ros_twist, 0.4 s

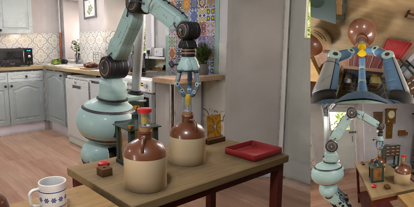R 516 -48 291, -1 0 -100, 46 89 0, 21, tips 0 -19 146, 16 9 147, -16 9 147. Base. Camera 1492 -1214 498, -70 70 -16, 71 71 -1

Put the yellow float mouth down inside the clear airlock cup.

twist: {linear: {x: 0.000, y: 0.000, z: 0.000}, angular: {x: 0.00, y: 0.00, z: 0.00}}
gripper: {position: 0.032}
thumb: {thumb_x: 0.000, thumb_y: -0.017, thumb_z: 0.002}
index: {index_x: 0.015, index_y: 0.009, index_z: 0.002}
middle: {middle_x: -0.016, middle_y: 0.008, middle_z: 0.002}
cmd_vel: {linear: {x: 0.000, y: 0.000}, angular: {z: 0.000}}
